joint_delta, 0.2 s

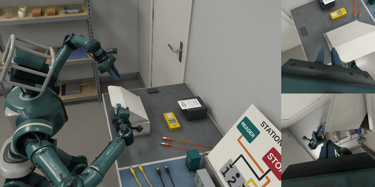R joints 89 66 -85 112 -3 44 20, 420 -96 1043, 1 100 0, -24 0 -97, 2. L joints 131 43 -93 110 -79 81 33, 451 120 1081, 52 -18 -84, -55 -82 -17, 21. Torso joints 246. Base. Camera 298 -1069 1796, 19 80 -57, 97 -23 0

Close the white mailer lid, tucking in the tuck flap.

R469504523506485499404498 L487461515432545528393540 B500500500
